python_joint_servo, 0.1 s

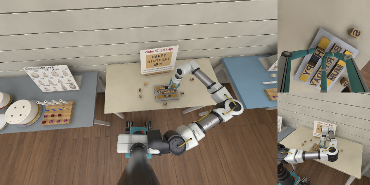R joints 110 64 -106 98 -83 89 27, 506 -319 43, -5 0 -100, -99 -10 5, 21, tips 0 -36 200, 7 4 200, -6 4 200. Torso joints 282. Base. Camera 114 -9 921, 36 1 -93, 1 -100 -1
arm.servo_j([1.923, 1.126, -1.844, 1.718, -1.444, 1.558, 0.469])
arm.gripper.move(0.021)
arm.move_thumb(0.000, -0.036, 0.200)
arm.move_index(0.007, 0.004, 0.200)
arm.move_middle(-0.006, 0.004, 0.200)
torso.move(0.282)
base.move(0.000, 0.000, 0.000)

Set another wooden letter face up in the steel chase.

arm.servo_j([1.917, 1.124, -1.845, 1.715, -1.449, 1.547, 0.472])
arm.gripper.move(0.007)
arm.move_thumb(0.000, -0.033, 0.199)
arm.move_index(0.005, 0.001, 0.199)
arm.move_middle(-0.005, 0.001, 0.199)
